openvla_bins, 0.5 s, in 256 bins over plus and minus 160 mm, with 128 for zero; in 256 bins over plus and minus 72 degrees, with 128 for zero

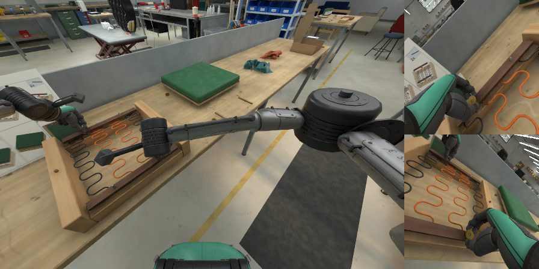R -151 69 462, -1 66 75, -45 -67 58, 16, tips 13 31 124, 24 62 125, 6 62 125, -10 43 55, -22 42 51. L -490 -24 550, -2 67 74, 49 65 -58, 14, tips 18 -32 124, 23 -61 125, 5 -63 125, -10 -43 56, -22 -42 51. Base. Head 0 38. Camera 466, 0 -68 -73

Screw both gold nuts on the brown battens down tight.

128 128 128 128 145 145 0 129 128 128 128 128 128 128 128 128 128 128 128 128 128 128 129 128 128 128 145 146 1 127 128 128 128 127 128 128 128 128 128 128 128 128 128 128 128 128 128 128 128
